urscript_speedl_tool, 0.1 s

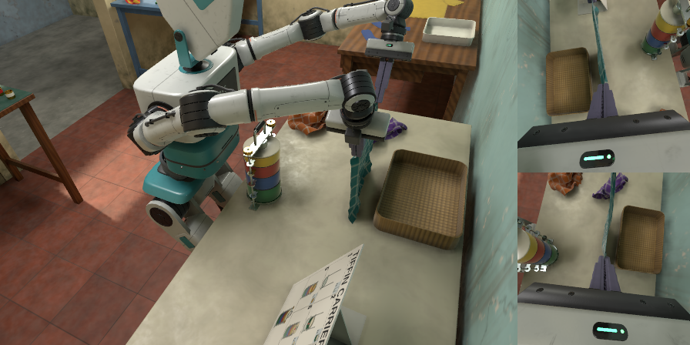R 214 581 719, 19 89 41, 91 0 -42, 2. L 326 580 962, -20 87 -45, -91 1 42, 2. Base. Camera 855, -4 66 75, 100 6 0

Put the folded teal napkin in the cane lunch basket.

speedl(in_tool([-0.027, -0.074, 0.054, 0.00, 0.00, 0.00]), a=5) # right
rq_move(255) # right
speedl(in_tool([-0.031, 0.067, 0.055, 0.00, 0.00, 0.00]), a=5) # left
rq_move(255) # left
set_base([0.000, 0.000, 0.00])
